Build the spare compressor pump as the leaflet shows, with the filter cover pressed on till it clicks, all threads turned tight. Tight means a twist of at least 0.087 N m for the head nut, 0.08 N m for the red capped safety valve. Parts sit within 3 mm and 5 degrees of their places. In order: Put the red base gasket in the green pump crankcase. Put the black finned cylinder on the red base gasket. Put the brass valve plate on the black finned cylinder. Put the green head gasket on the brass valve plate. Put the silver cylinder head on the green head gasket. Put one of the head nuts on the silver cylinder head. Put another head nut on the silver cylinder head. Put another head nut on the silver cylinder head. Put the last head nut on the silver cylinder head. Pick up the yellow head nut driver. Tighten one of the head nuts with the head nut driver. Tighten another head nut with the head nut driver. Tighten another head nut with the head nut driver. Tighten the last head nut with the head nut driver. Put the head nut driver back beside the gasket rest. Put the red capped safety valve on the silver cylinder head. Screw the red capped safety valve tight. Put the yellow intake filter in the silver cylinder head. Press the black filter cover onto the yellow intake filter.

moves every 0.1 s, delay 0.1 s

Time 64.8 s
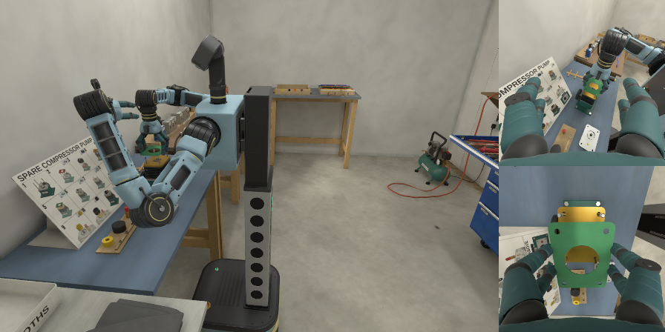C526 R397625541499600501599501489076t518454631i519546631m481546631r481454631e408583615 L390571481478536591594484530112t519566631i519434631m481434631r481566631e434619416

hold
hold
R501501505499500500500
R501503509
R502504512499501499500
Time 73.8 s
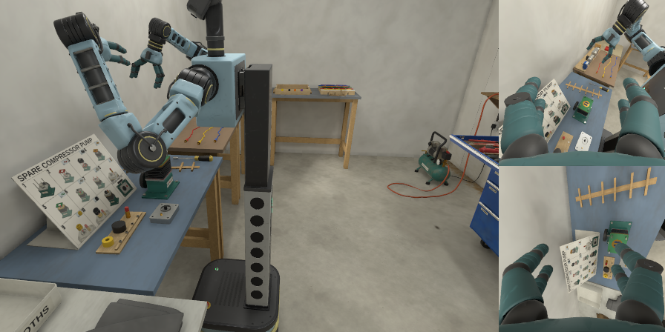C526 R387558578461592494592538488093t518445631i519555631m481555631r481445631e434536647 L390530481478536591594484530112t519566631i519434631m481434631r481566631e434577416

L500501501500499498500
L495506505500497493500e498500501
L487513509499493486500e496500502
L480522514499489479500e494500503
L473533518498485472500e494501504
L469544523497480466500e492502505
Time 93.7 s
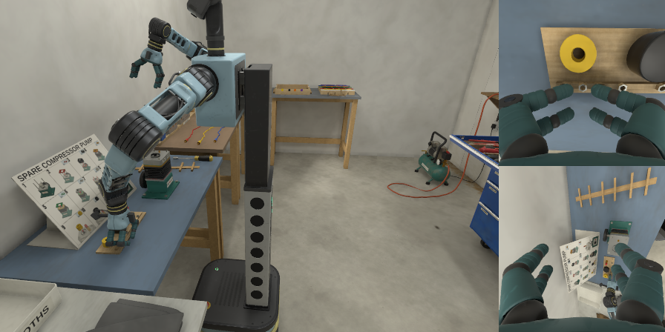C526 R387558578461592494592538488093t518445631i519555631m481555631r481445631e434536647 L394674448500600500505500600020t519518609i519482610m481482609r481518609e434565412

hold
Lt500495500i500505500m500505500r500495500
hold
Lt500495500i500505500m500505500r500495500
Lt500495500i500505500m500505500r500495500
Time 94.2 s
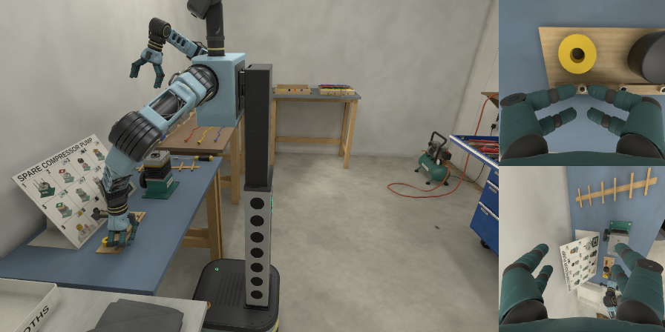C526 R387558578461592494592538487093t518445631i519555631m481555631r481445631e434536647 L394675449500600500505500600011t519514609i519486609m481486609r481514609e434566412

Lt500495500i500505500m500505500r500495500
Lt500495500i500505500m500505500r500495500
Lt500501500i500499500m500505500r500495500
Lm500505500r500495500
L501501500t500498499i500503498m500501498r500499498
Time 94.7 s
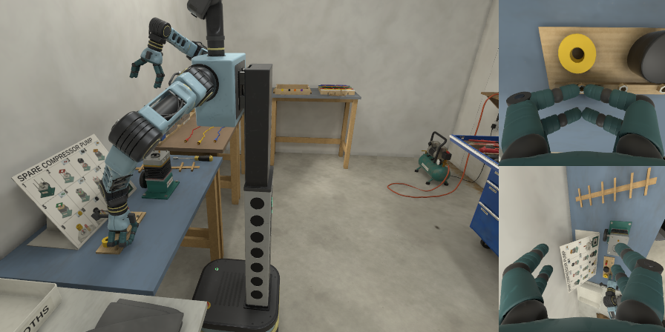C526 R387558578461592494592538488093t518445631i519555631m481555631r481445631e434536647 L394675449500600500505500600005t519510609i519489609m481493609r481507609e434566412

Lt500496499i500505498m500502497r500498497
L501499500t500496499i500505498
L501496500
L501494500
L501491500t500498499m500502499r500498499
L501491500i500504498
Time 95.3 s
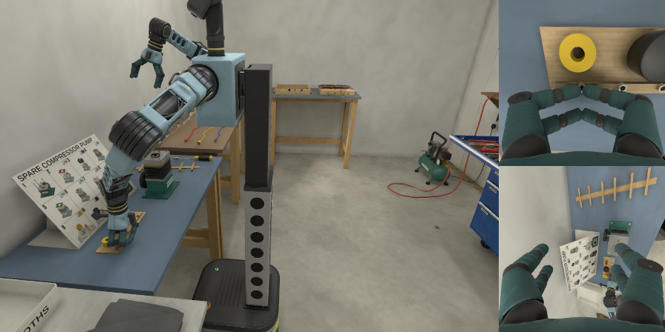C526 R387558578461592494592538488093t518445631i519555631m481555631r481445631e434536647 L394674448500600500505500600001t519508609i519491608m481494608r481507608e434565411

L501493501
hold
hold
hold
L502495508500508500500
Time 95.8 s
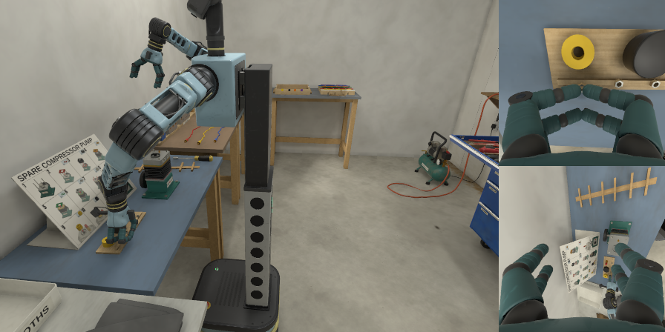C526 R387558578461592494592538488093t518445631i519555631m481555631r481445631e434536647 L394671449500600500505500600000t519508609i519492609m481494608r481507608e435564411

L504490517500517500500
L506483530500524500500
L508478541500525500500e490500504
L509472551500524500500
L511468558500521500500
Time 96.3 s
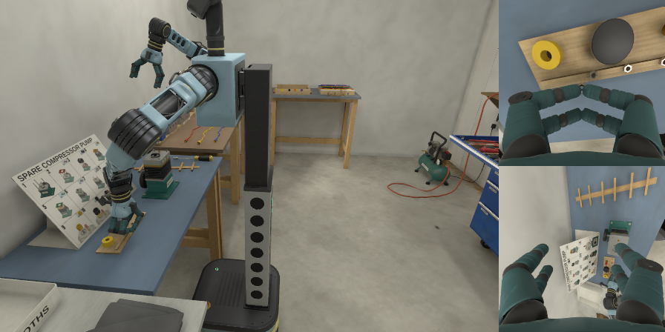C526 R387558578461592494592538488093t518445631i519555631m481555631r481445631e434536647 L395666458500600500529500596000t519508609i519492609m481494608r481507608e434564411

L511465562500516500500
L512464564500513500500
L512464565500511500500
L512464565500510500500e462514531
L512464564500510499500
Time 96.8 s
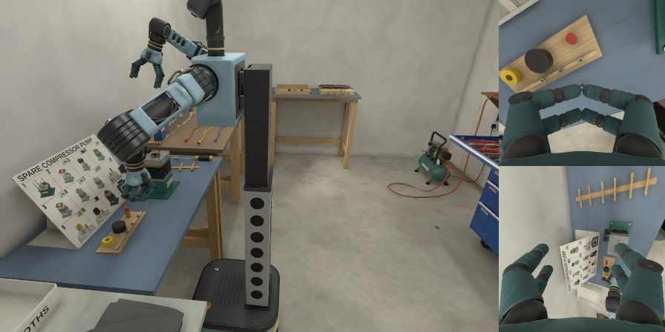C526 R387558578461592494592538488093t518445631i519555631m481555631r481445631e434536647 L400651485500600500553501585000t519508609i519492609m481494608r481507608e423568418

L512464564500511499500
L512465562501513499500
L512467559501515500500
L510471552501518500500
L509476543500521500500
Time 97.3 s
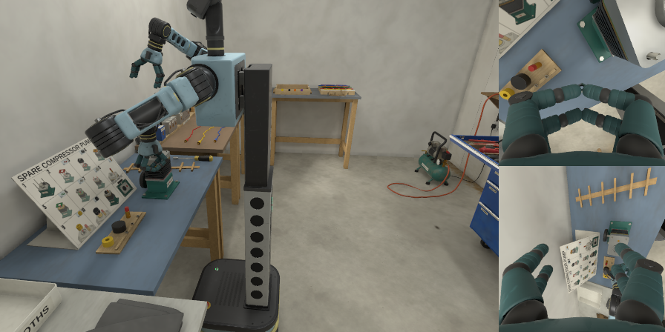C526 R387558578461592494592538487093t518445631i519555631m481555631r481445631e434536647 L404635514500600500568500573000t519508609i519492609m481494608r481507608e405574438

L507483531500521500500
L505490521501519500500
L503497511501512500500
L501501504
L501503500
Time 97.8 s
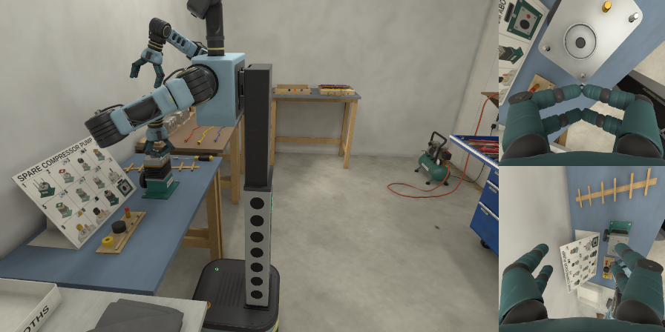C526 R387558578461592494592538487093t518445631i519555631m481555631r481445631e434536647 L407628528500600500586500551000t519508609i519492609m481494608r481507608e398573452

L501504499
hold
L501502499
hold
hold
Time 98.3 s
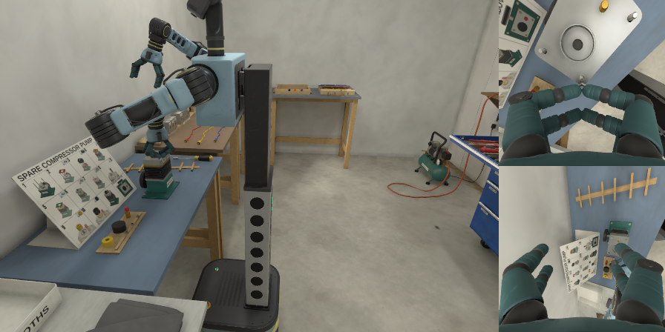C526 R387558578461592494592538487093t518445631i519555631m481555631r481445631e434536647 L407629528500600500587500550000t519508609i519492609m481494608r481507608e398574452

L501500500
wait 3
L499503501
L498506503
L498507503
L500506501
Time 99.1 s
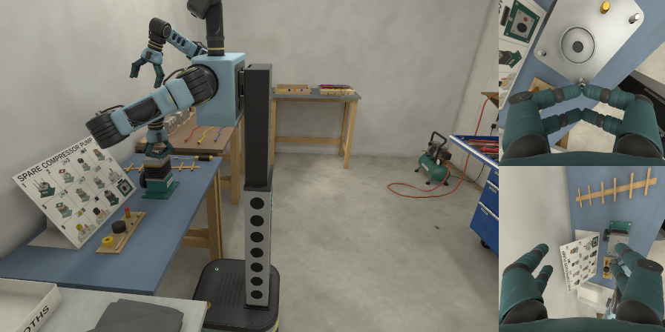C526 R387558578461592494592538487093t518445631i519555631m481555631r481445631e434536647 L406631529500600500587500550000t519508609i519492609m481494608r481507608e398574453

L501504500
L501503499
L501502499
hold
hold
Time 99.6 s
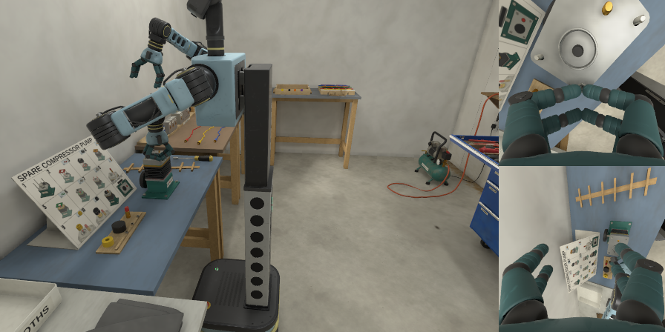C526 R387558578461592494592538487093t518445631i519555631m481555631r481445631e434536647 L406633529500600500587500550000t519508609i519492609m481494608r481507608e398575453

hold
Lt500498499i500502499m500501499r500499499
Lt500500499i500499500m500499500r500499500
Lt500502500i500498500m500498500r500502500
Lt500505500i500495500m500496500r500505500
Lt500509500i500491500m500490500r500510500
hold
Lr500507500
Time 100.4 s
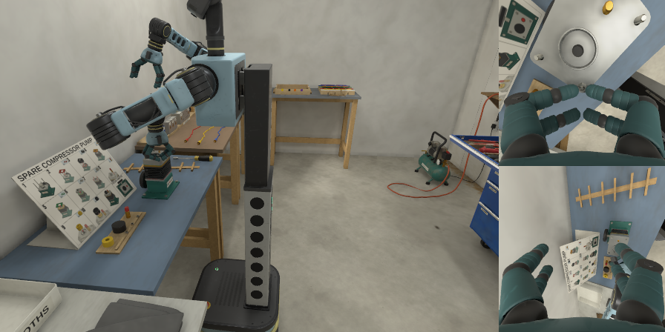C526 R387558578461592494592538487093t518445631i519555631m481555631r481445631e434536647 L406633529500600500587500550010t519513609i519487609m481489608r481511608e398575453

hold
Lr500502500
Lm500499501r500501501
hold
L501499500
L501496500
L501491499500498500500
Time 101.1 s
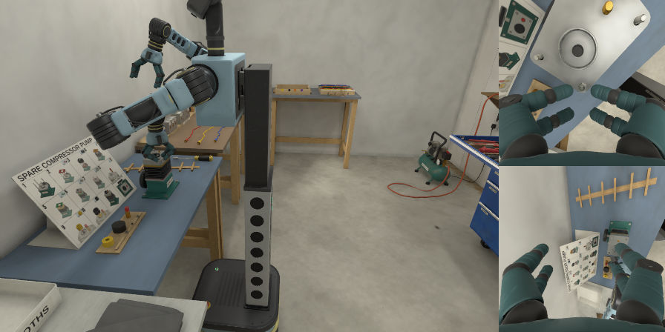C526 R387558578461592494592538487093t518445631i519555631m481555631r481445631e434536647 L406633529500600500587500550019t519518609i519482609m481482609r481518609e398575453

L501490499501492500500
L501492499502484501500
L500496490502476502500
L497500473502471502500
L493503455501471501500
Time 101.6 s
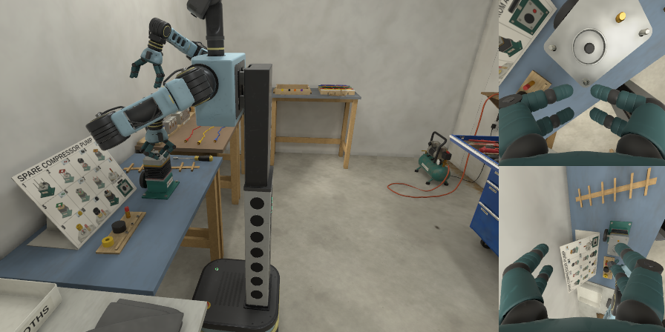C526 R387558578461592494592538487093t518445631i519555631m481555631r481445631e434536647 L406630527498600502574500568019t519518609i519482609m481482609r481518609e399575451

L491505441501474500500
L490508433500478500500
L490511430499480500500
L490518432499482499500
L490525435499483499500
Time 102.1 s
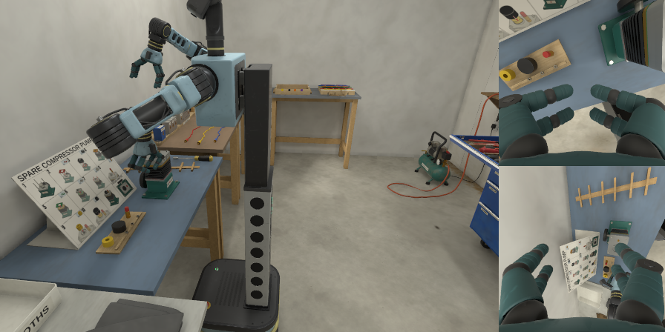C526 R387558578461592494592538488093t518445631i519555631m481555631r481445631e434536647 L401633500497600502543499590019t519518609i519482609m481482609r481518609e413570427

L490534439498483499500
L491541444498484499500
L492546449499485499500
L493548454499486499500
L494545460499488500500
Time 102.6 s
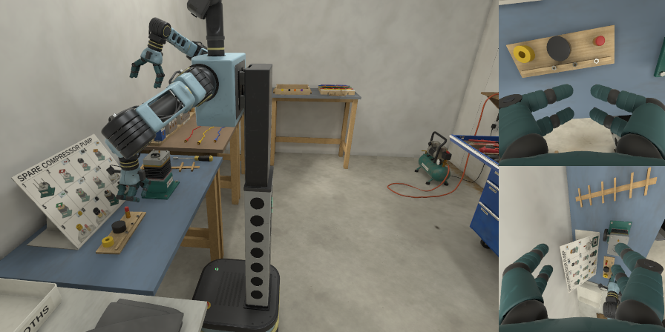C526 R387558578461592494592538487093t518445631i519555631m481555631r481445631e434536647 L397651474500600501519499598019t519518609i519482609m481482609r481518609e430564413

L495539466499489500500
L497531474500492500500
L498524483500494500500
L500518491
L500511497
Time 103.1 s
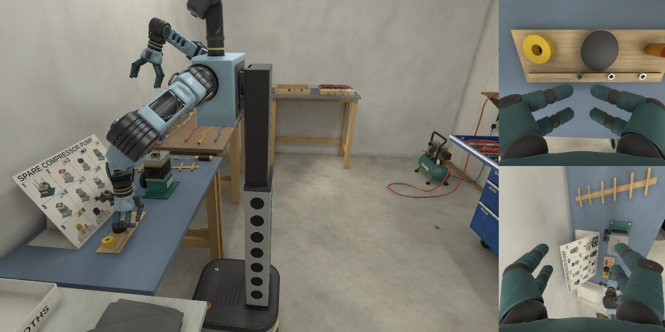C526 R387558578461592494592538488093t518445631i519555631m481555631r481445631e434536647 L395666461501600500505500600019t519518609i519482609m481482609r481518609e433566412

L501507500
L501504501
L501503500
hold
L501501500
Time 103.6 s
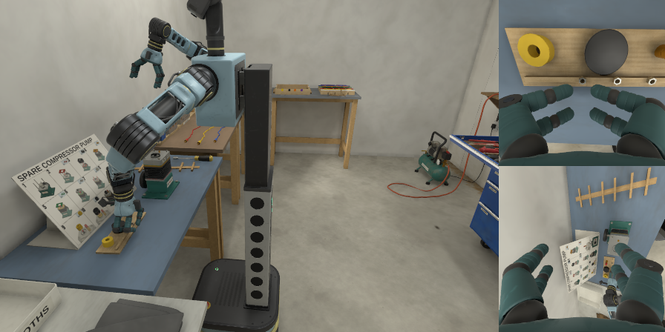C526 R387558578461592494592538488093t518445631i519555631m481555631r481445631e434536647 L395670461500600500505500600019t519518609i519482609m481482609r481518609e432568413

hold
hold
hold
L500506501
L500512502
L500514502
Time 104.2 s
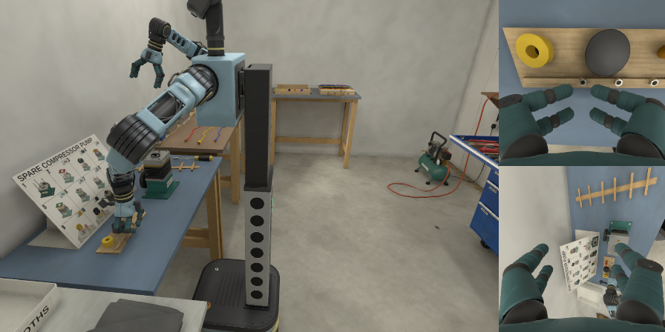C526 R387558578461592494592538488093t518445631i519555631m481555631r481445631e434536647 L395671461500600500505500600019t519518609i519482609m481482609r481518609e432568413

L501511501e494504504
L501506500
hold
Lt500501501
hold
Li500499501
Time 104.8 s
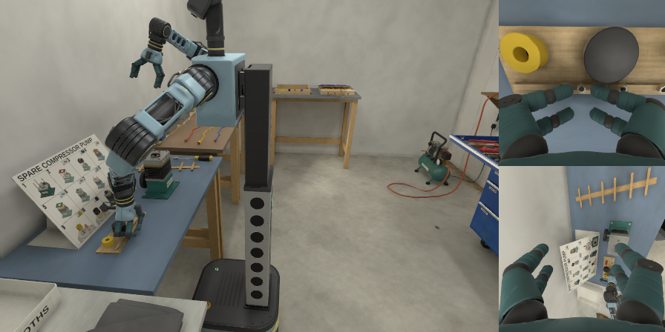C526 R387558578461592494592538488093t518445631i519555631m481555631r481445631e434536647 L394675461500600500505500600019t519518609i519482608m481482609r481518609e430570415

Lt500496501i500504501m500505500r500495500
hold
Lt500495501i500505501m500505500r500495500
Lt500495500i500505500m500505500r500495500
Lt500495500i500505500m500505500r500495500
Lt500495500i500505500m500505500r500495500
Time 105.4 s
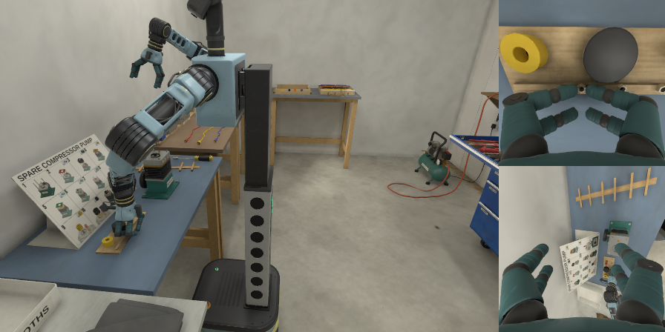C526 R387558578461592494592538487093t518445631i519555631m481555631r481445631e434536647 L394675461500600500505500600006t519511609i519488609m481488609r481512609e430570415

Lt500501500i500499500m500505500r500495500
Li500499500m500505500r500495500
Lt500499499i500502499m500501499r500499499
Lt500496499i500505498m500502497r500498497
hold
L501497500t500497499
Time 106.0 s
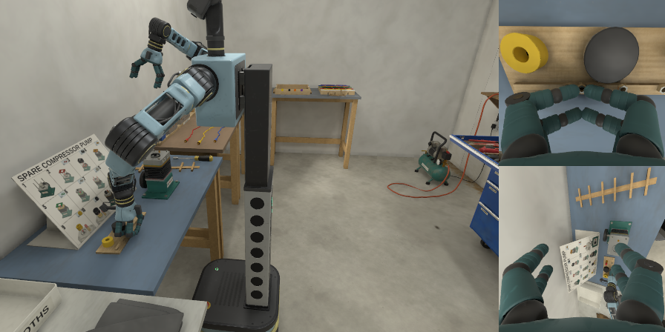C526 R387558578461592494592538488093t518445631i519555631m481555631r481445631e434536647 L394675461500600500505500600003t519509608i519490608m481493609r481507609e430570415

L501495500
L501492500m500502499r500498499
L501490500t500498499
L501492500
hold
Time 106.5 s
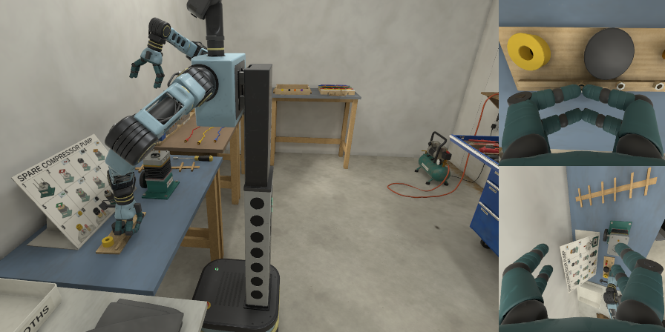C526 R387558578461592494592538488093t518445631i519555631m481555631r481445631e434536647 L395672461500600500505500600001t519508608i519491608m481494608r481507608e430569414

hold
hold
R502504505501503500500 L502492507
R503509512501507499500 L503483514
R504518523501509499500 L505473523
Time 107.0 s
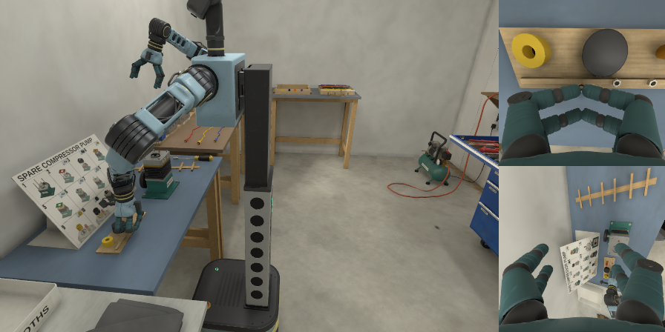C526 R387558579461592495592538486093t518445631i519555631m481555631r481445631e434536647 L395670462500600500505500600001t519508608i519491608m481494608r481507608e431568414

R505526532502510499500 L507466529499501500500
R506533540502510499500 L508460534
R507536545502509499500 L508456538500501500500
R508538547502507499500 L509454539500501500500
R508538547502506499500 L509454540500502500500
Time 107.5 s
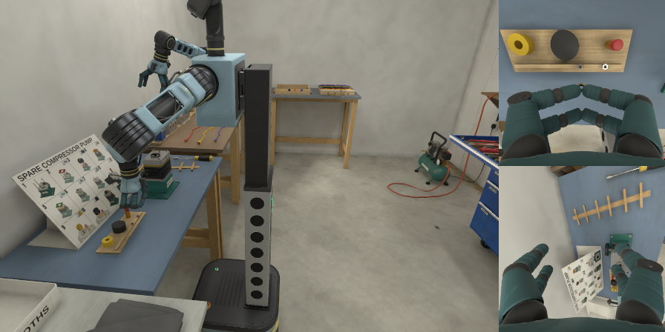C526 R388570592463593502589537474093t518445631i519555631m481555631r481445631e446542654 L397655474500600500506500600001t519508608i519491608m481494608r481507608e429566414

R508538546502506499500 L509456541
R508538545502507499500 L509458543
R507536543502508500500 L510462547500502499500e466507526
R506533539502509500500 L511467550
R505526531502509500500 L512474554500502499500
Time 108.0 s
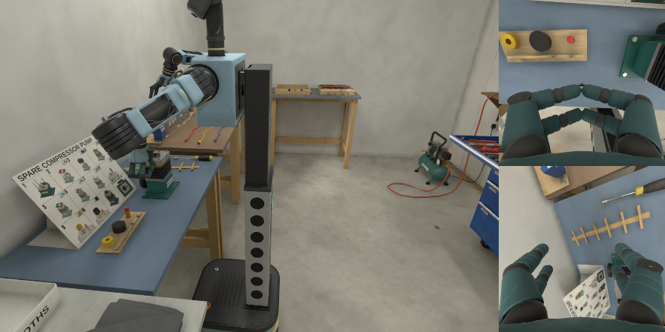C526 R391589615464593509586536465093t518445631i519555631m481555631r481445631e467547659 L401634496499600499509501600001t519508608i519491608m481494608r481507608e419568421

R504518522502508500500 L512480556
R503510512502506500500 L512486558501502500500
L512492559
L514496559
R501499499 L514498559501501500500
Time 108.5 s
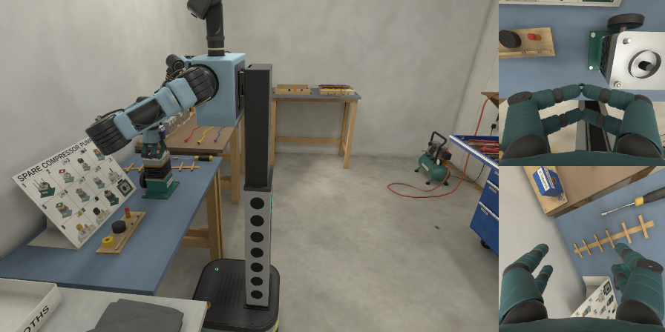C526 R393596623466593514583537458093t518445631i519555631m481555631r481445631e474548660 L406627522500600499511501599001t519508608i519491608m481494608r481507608e403575443

L513499558501502500500
L513499557
L511499551501502500500
L510500544501502500500
L507501530501503500500
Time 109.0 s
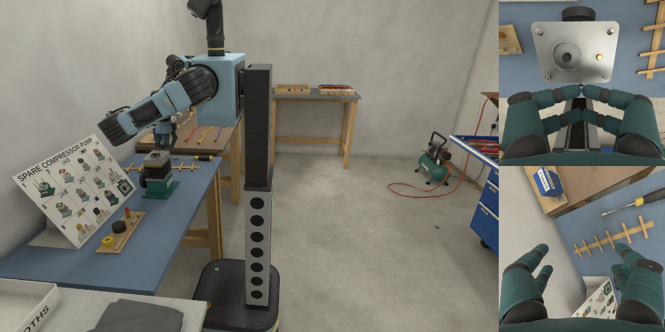C526 R393596624466593514583537458093t518445631i519555631m481555631r481445631e474548660 L411627547500600499514501599001t519508608i519491608m481494608r481507608e397579471

L505502518501504501500
L502503507
L501504502
L500504499
L501504499
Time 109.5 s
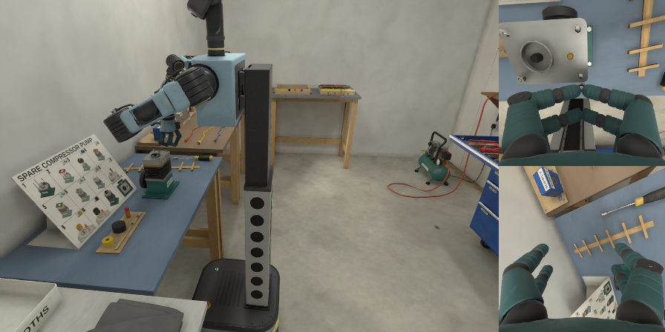C526 R393596623466593514583537458093t518445631i519555631m481555631r481445631e474548660 L412628554500600499517501598001t519508608i519491608m481494608r481507608e397579480

L501503499
L501502499
R501499499
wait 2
L501500499
hold
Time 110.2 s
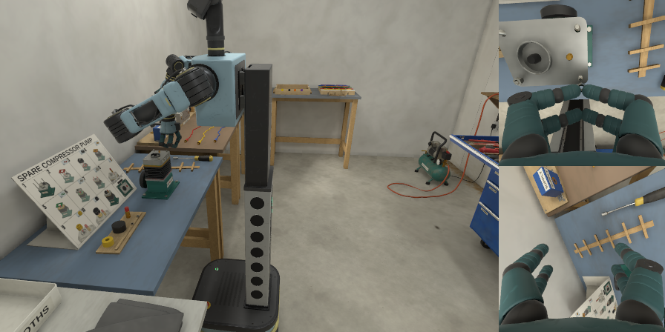C526 R392596623466593514583537458093t518445631i519555631m481555631r481445631e474548660 L412629554500600500517500598001t519508608i519491608m481494608r481507608e397580480

R501499498 L501501498
R501499497
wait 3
R501499499
hold
L498502499501500499500
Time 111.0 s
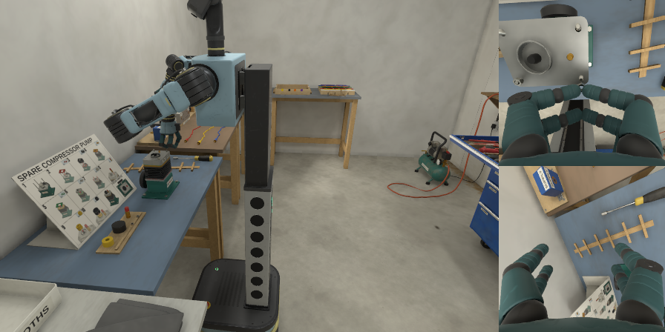C526 R392595623466593514583537458093t518445631i519555631m481555631r481445631e473548660 L412630554500600500517500598001t519508608i519491608m481494608r481507608e397580480

L496505499
L496506499
L498505499
L500504499
L501503499
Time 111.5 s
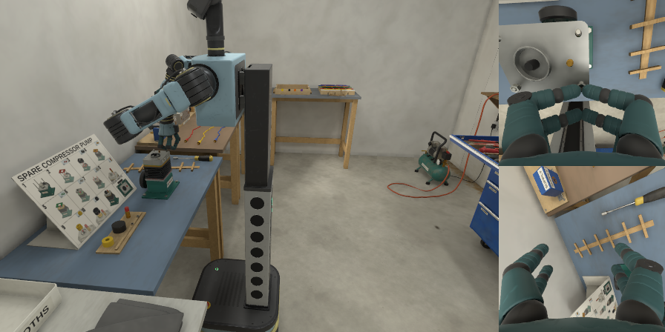C526 R392595623466593514583537458093t518445631i519555631m481555631r481445631e473548660 L411632554501600500517500598001t519508608i519491608m481494608r481507608e397580479

L501502499
hold
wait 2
Lt500499499i500502499m500501499r500499499
Lt500501500i500501500m500501500r500501500
Lt500502500i500498500m500498500r500502500
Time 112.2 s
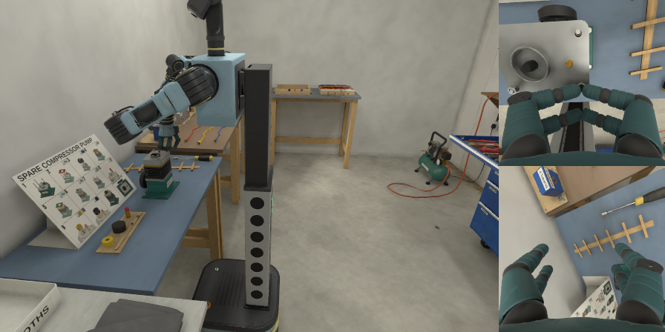C526 R392595623466593514583537458093t518445631i519555631m481555631r481445631e473548660 L411633554501600500517500598001t519508608i519491608m481494608r481507608e398581479

Lt500504500i500495500m500495500r500504500
Lt500509500i500490500m500490500r500509500
Li500493500m500491500
Lm500493501r500507501
hold
